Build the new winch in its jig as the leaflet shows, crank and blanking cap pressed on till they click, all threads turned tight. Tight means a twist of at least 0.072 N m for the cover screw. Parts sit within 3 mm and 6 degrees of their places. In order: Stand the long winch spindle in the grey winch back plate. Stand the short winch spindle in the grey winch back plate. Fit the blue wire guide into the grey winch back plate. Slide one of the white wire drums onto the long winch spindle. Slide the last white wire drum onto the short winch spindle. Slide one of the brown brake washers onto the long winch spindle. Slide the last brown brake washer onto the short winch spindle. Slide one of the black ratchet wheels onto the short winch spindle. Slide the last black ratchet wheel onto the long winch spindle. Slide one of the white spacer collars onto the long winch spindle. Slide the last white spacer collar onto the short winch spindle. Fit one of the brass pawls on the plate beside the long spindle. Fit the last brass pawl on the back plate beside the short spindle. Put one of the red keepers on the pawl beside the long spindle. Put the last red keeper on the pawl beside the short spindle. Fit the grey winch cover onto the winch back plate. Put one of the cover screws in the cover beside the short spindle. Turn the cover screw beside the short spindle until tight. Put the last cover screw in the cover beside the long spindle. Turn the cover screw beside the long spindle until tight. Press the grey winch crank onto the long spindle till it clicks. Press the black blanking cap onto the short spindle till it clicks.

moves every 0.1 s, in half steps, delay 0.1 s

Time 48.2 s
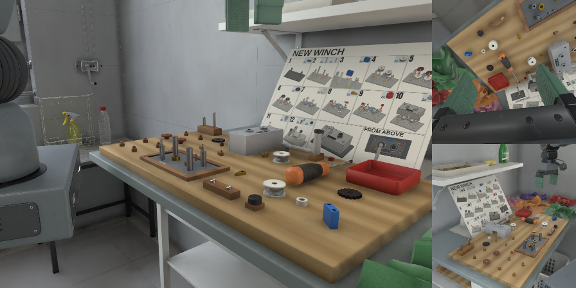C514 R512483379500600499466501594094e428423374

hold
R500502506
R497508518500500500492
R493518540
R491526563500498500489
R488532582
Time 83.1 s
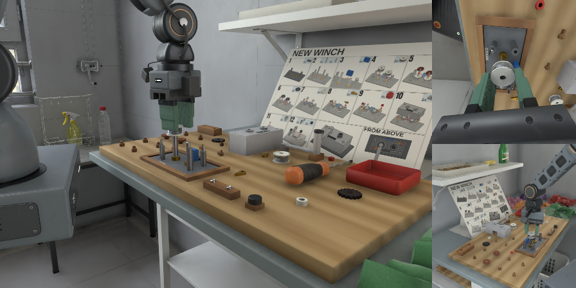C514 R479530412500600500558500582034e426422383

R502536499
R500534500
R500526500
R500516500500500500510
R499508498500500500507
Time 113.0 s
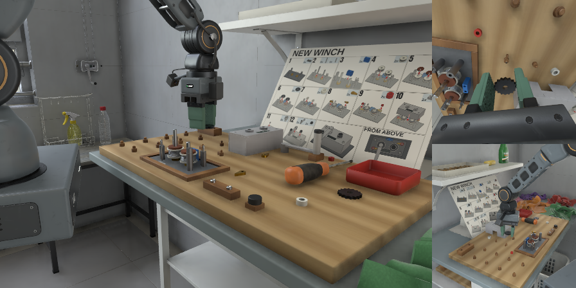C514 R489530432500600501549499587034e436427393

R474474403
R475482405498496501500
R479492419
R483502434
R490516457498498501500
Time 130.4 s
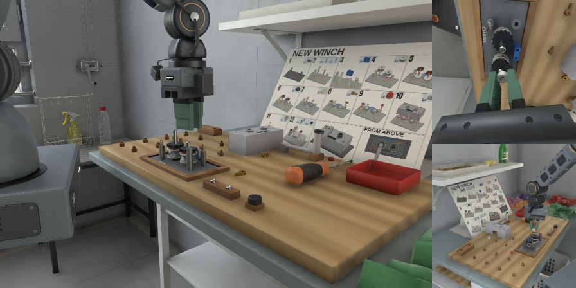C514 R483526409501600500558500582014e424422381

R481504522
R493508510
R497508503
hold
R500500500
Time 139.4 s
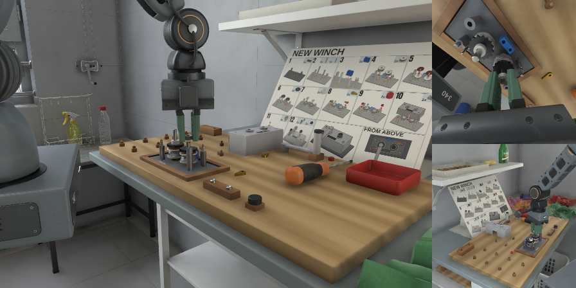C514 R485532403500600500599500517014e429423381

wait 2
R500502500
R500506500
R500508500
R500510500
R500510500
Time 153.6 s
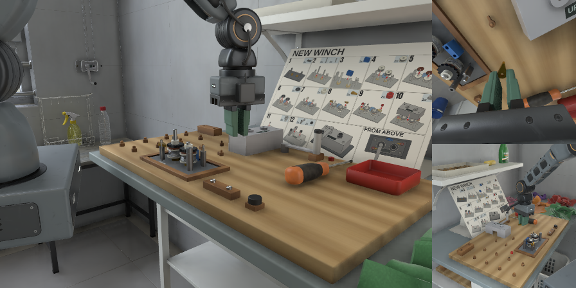C514 R506531408501600501587499549011e443429385

R451500466498432501500
R458500470500444500500
R471504479500458500500
R480508487501472502500
R490512495501486502500
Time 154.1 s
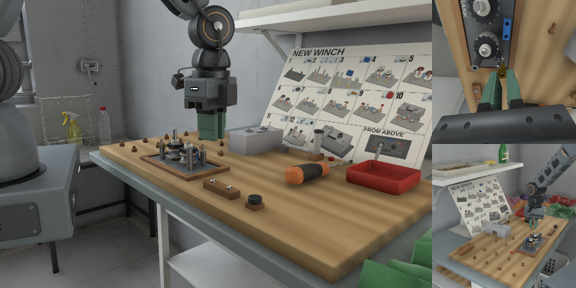C514 R496532401500600500555500584011e436425382

R498512499
R500508500
hold
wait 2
R500500500500502500500
R499500498498506499500
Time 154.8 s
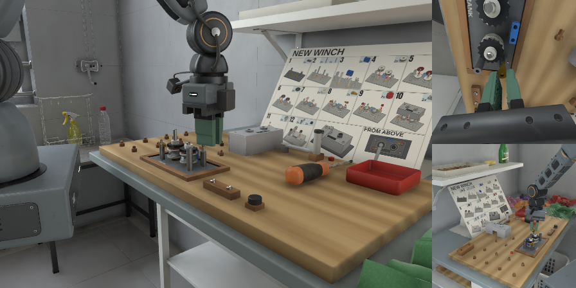C514 R495534401500600501553500585011e437426382

R499502498498510499500
R499502498500510500500
R499504498500508500500
R500506500500504500500
R500510500
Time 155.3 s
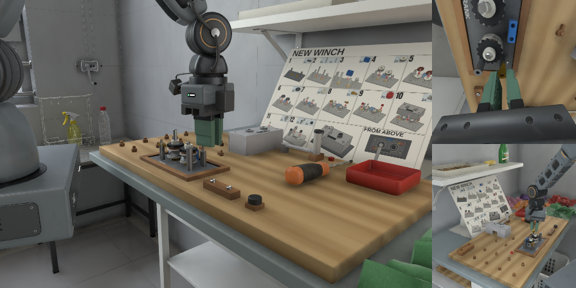C514 R495534400500600499560500580011e437426382

R500510500
R500508500
R500508500
R500510500
R500510500
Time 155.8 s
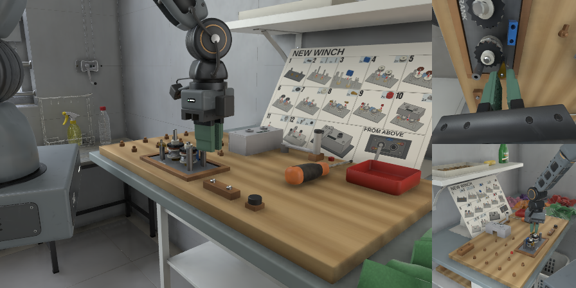C514 R495537401500600500559500580011e439427383

R500506500
hold
hold
R500500500500496500500
R500500500500494500510
R500500500500496500508
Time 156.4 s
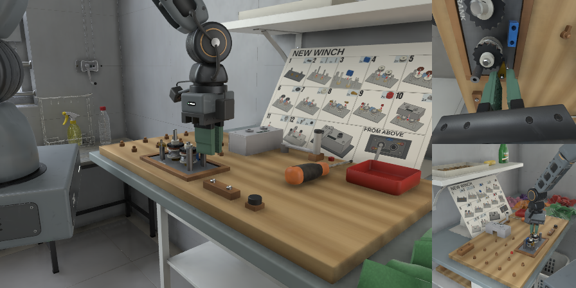C514 R495538401500600500558500582011e439427383

hold
hold
R500496500
R500484500
R499472502500496500500
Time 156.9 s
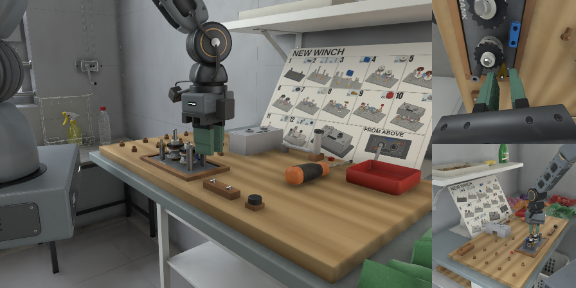C514 R495537401500600500557500582019e438426383

R492468515500478500500
R484472532500456500500
R476484546500434500500
R470494554500418500504
R467500559500412500500
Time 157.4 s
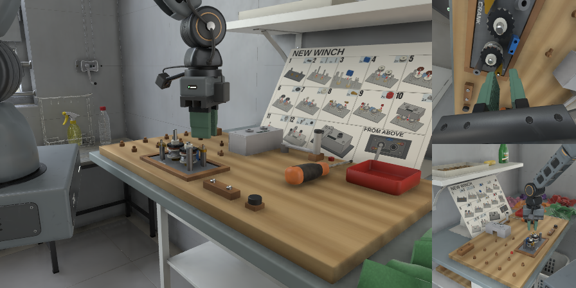C514 R491531408500600500521500598019e432424384

R468502561500412500505
R470504561501414502500
R468506561501412502503
R467508559500412500500
R467514559502412499500
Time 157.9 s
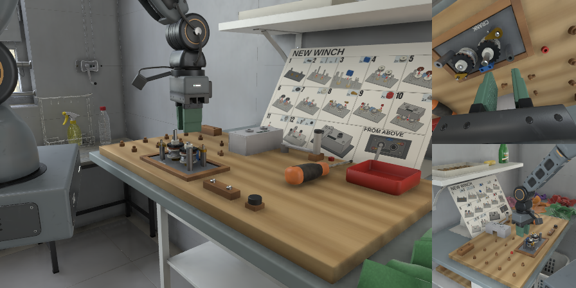C514 R482532425500600499441501581026e431425390

R469524559502414501500
R470532554501418502500
R474534547500430500500
R479532537500446500500
R488524522502468499500
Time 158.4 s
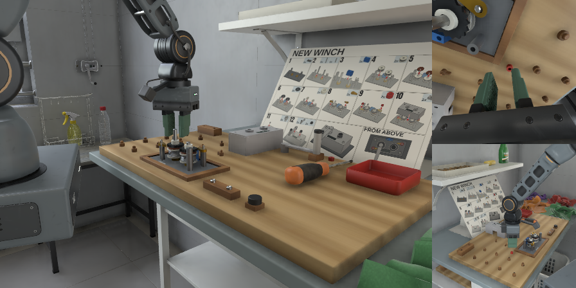C514 R474539439500600499402500520026e433429399

R495516510502484499500
R499508502
hold
hold
R499500498
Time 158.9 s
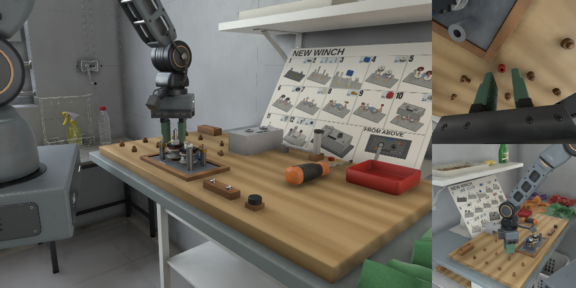C514 R473542442500600500400500509026e434429400

R499502498
R501510498
R501520498
R502522499
R500518500498500501474
hold
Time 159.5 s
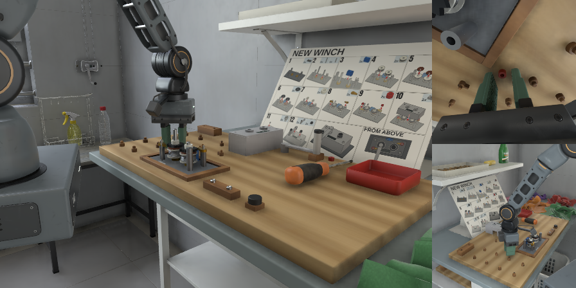C514 R473546441500600500400500509026e436431402

R500502500500500500500
hold
hold
hold
hold
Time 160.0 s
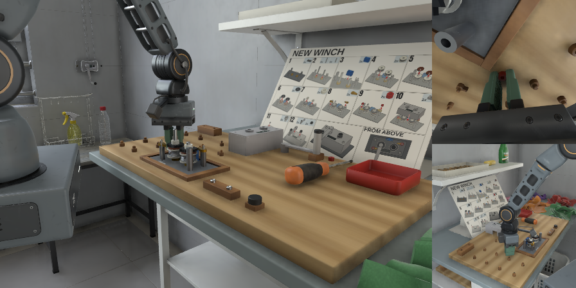C514 R473546441500600500400500509010e436431403

R500492500
R499478498500498500500
R498460486500490500500
R495450468500480500500
R489448449500468500500
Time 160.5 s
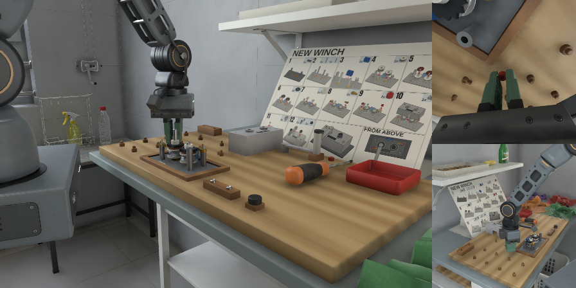C514 R473539438500600500400500501010e432427397

R486454435500458500500
R485468434500456500500
R486482437498460501500
R489496449498466501500
R491506461500474500500
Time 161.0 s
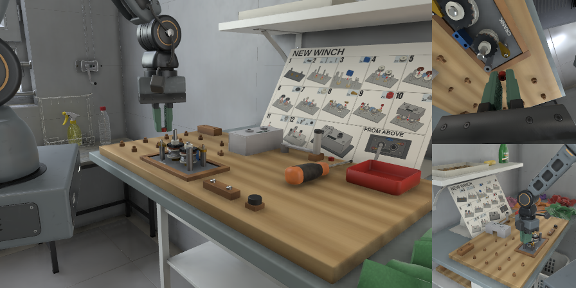C514 R469531421500600500407500464010e422422384

R496510478500486500500
R499510490500494500500
hold
R500502500
hold
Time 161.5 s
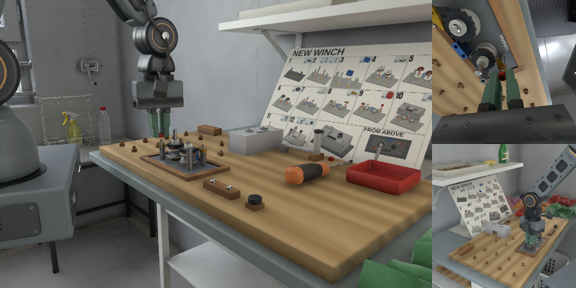C514 R468533418500600500409500458010e422422383

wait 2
R501502498
R501506498
R501508498
R499508498
R500508500
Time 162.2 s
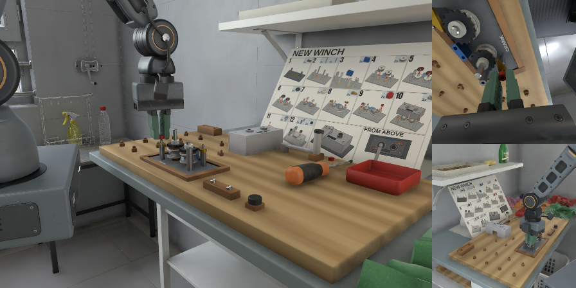C514 R469535418500600500409500458010e423422384

R500508500
R500506500
hold
hold
R500500500500500500510
R500500500500500500508
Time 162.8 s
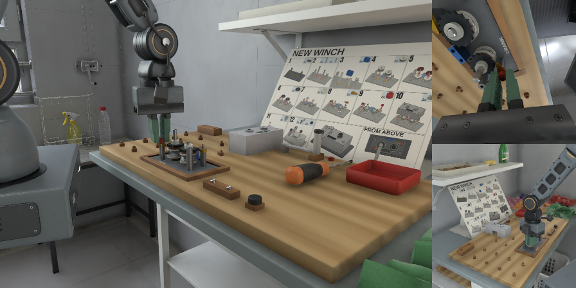C514 R468536418500600500409500458010e424422385

hold
hold
R500498500
R500490500
R500480500
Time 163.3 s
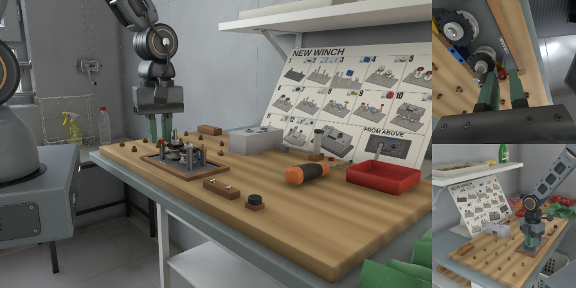C514 R468536418500600500409500458018e423422384

R500466500
R504458501
R516460499498510501500
R537468500498520501500
R564484498500534500500
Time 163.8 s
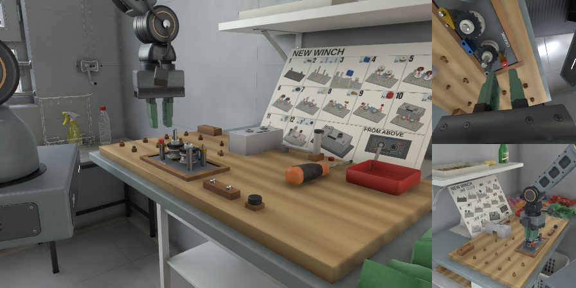C514 R471526418500600500407500463018e420421381

R587498498500548500500
R599504498500556500500
R601504498500558500500
R603504497500558500500
R606504499500558500500
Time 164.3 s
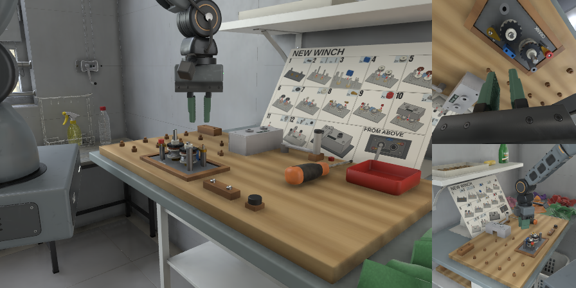C514 R495525417499600500400499509018e437427387

R606504499499558498500
R603504497499558498500
R603504497499558498500
R606504499499558498500
R604504499500558500500
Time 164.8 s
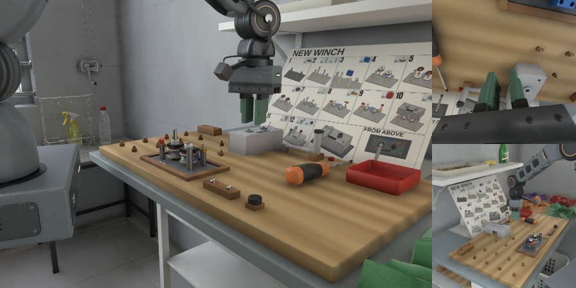C514 R524526417500600499420500560018e456439391

R604504499500558500503
R602504500501556498500
R599504498499556498500
R591504499499550498500
R579506500499542498500
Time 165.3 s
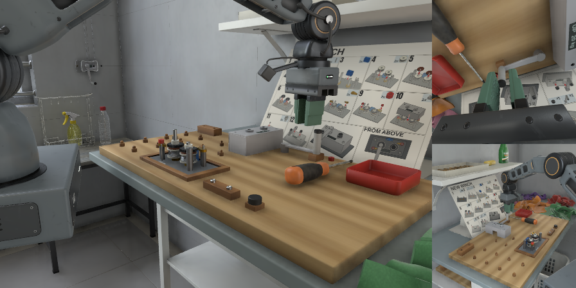C514 R551527417499600499461500592021e475461393

R558512500501532498500
R539520499502522499500
R519534501500512500500
R506546500
R501546502
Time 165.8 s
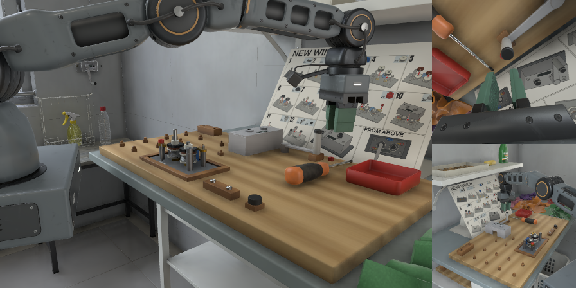C514 R563533417499600500483500599021e482479394

R500544500
R500534500
R500520500
R500508500
hold
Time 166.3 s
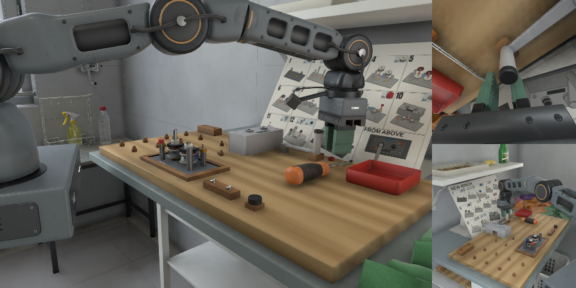C514 R563542417500600500483500599021e482481394

hold
hold
R500506500
R500512500
R500518500
R499520498
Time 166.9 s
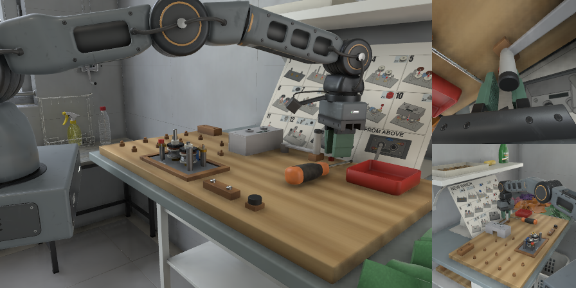C514 R563544417500600500483500599021e483482394

R499518498
R500510500500500500479
hold
hold
hold
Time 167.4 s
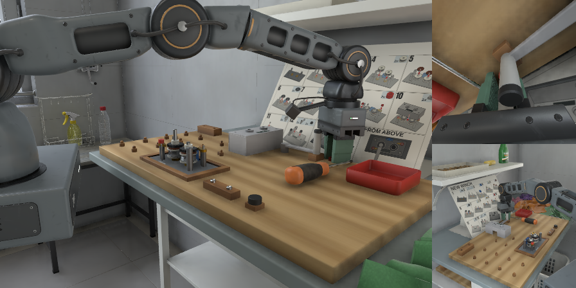C514 R563546416500600499483501599013e483483394

hold
R500504500
R500502500
R500492500
R500478500
R500454500
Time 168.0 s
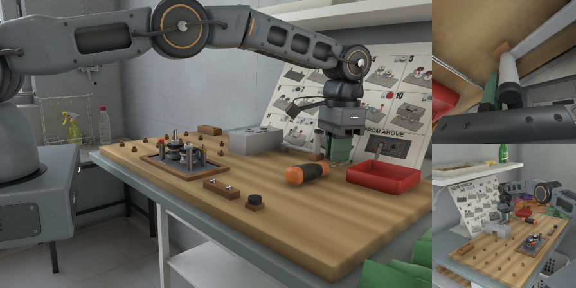C514 R563544417500600500483500599010e483482394

R500440500
R500434500
R498440499
R486452496500508500500
R469468492500518500500
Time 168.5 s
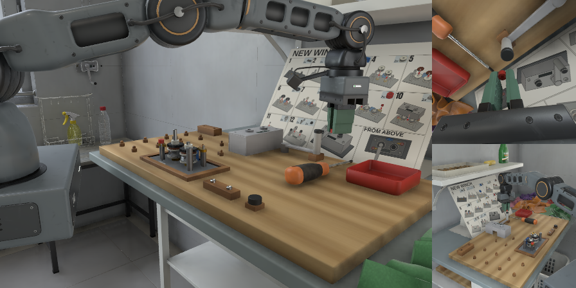C514 R562529416500600500485500599010e480474393

R449484488500528500500
R433496484500536500500
R420502481500544500500
R408504478501550502500
R402508476501552502500
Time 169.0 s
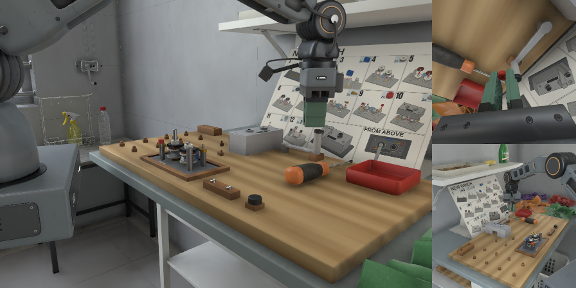C514 R543527412501600500521500598010e467448390

R400508477501552502500
R402508476499552502500
R402508476499552502500
R404508476501552502500
R404508478501552502500
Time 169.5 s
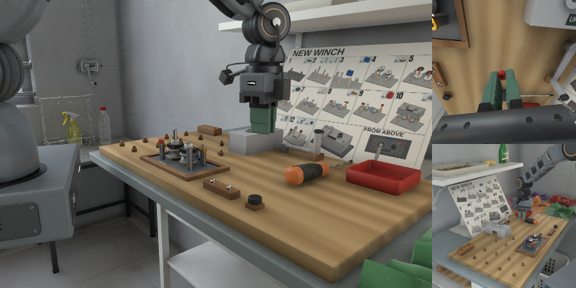C514 R516529405501600500565499576010e449432385

R410508478499548502500
R422506481499542502500
R435508485501536502500
R449510488500528500500
R466510491500518500500
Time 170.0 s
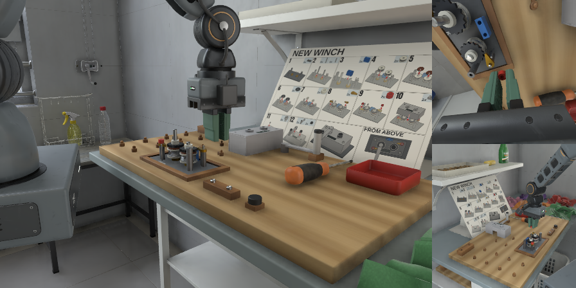C514 R496532400500600500589500546010e436425382

R482510495500510500500
R493508498
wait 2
R500500500
R500502500
R501504502
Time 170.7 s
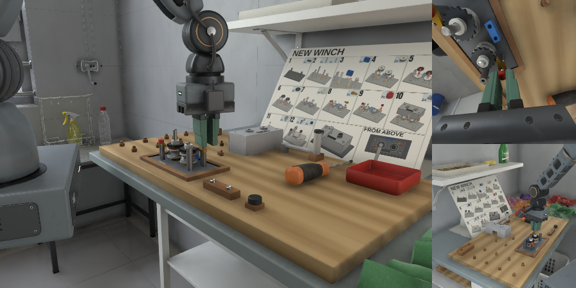C514 R494534400501600500591500542010e435425382

R499506502
R500506500
R500508500
R500510500
hold
